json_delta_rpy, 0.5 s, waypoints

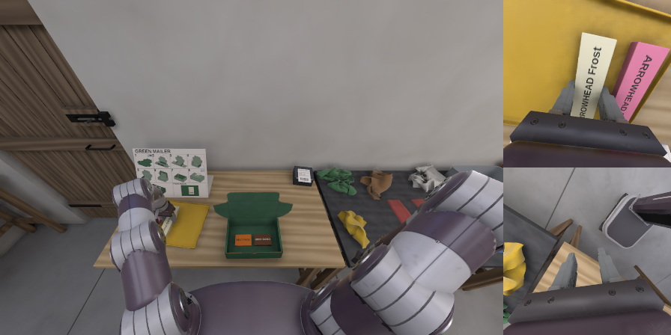R 193 -382 149, -1 1 -100, -71 70 1, 40. L 495 436 19, 0 0 -100, 10 99 0, 44. Base. Camera 25 -1 848, 73 -1 -69, -1 -100 0

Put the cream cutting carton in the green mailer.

{"right": {"position": {"x": 0.2, "y": 0.2, "z": 0.0}}, "left": {"position": {"x": -9.9, "y": -10.3, "z": 32.7}, "rotation": {"roll": -0.1, "pitch": 0.1, "yaw": -1.5}, "grip": 0.44}, "base": {"forward": -0.1, "left": -0.1, "turn_left": 0.0}}
